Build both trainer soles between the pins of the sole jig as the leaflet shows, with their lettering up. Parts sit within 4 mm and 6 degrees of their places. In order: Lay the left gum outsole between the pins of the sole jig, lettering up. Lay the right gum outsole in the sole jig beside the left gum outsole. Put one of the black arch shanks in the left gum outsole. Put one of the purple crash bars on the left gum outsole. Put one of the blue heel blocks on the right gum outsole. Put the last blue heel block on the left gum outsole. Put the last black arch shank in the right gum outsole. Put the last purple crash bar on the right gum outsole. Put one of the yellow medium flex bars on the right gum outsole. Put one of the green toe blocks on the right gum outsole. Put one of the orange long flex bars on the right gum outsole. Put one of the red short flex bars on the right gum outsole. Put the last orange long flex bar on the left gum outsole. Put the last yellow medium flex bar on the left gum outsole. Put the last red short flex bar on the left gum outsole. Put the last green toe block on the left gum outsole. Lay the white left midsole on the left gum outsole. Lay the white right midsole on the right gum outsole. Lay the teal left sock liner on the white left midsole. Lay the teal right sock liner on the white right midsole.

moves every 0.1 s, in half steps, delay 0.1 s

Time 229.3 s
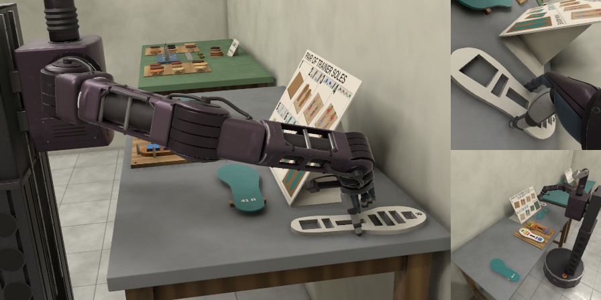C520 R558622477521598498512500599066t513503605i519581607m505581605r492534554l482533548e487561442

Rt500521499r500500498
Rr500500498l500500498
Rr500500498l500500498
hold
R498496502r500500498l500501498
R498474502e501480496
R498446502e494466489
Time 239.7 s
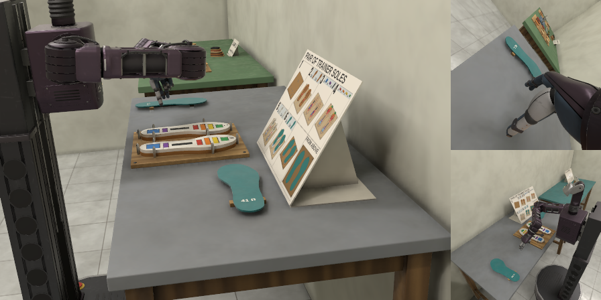C520 R442604671521598498505500600081t512491604i520587605m505587605r491534556l482533550e472561593

B490558500
B491553500
B492547500
B493542500
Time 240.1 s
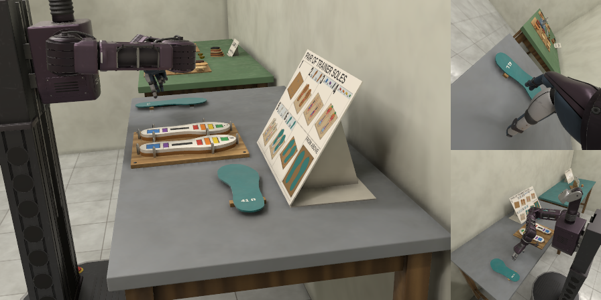C520 R434604696521598498505501600081t512491604i520587605m505587605r491534556l482533550e464561618

B494534500
B496527500
B497519500
B498511500
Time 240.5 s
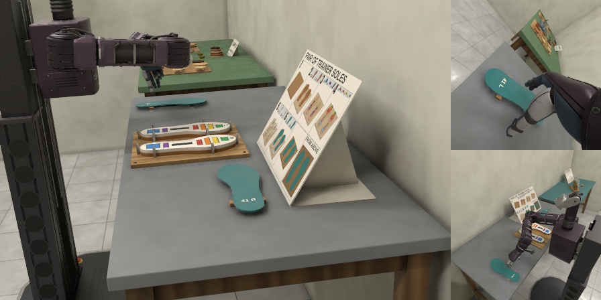C520 R429605712521598498505501600081t512491604i520587605m505587605r491534556l482533550e459561634

hold
hold
hold
hold
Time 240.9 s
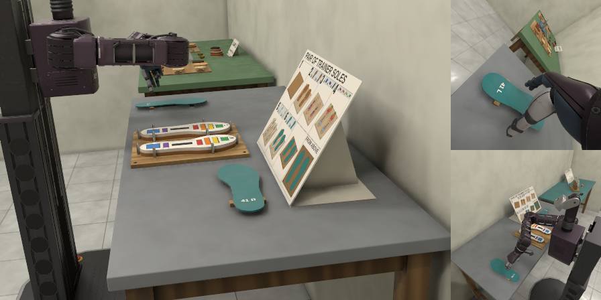C520 R429604714521598498505500600081t512491604i520587605m505587605r491534556l482533550e458561636

hold
R514500512499494506500
R533500525500488512500
R553502540499482522500
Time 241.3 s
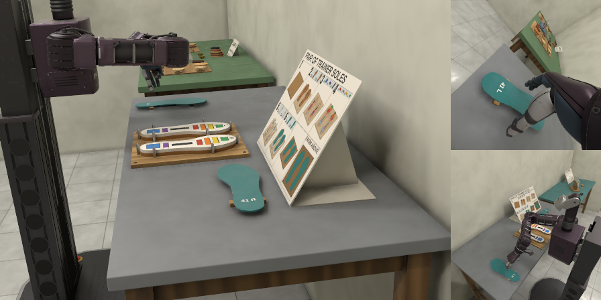C520 R430604715520598499503501600081t512491604i520587605m505587605r491534556l482533550e459561636

R566506548500480526500
R558512545501482522500
R538518530502488514500
R518512515501494506500
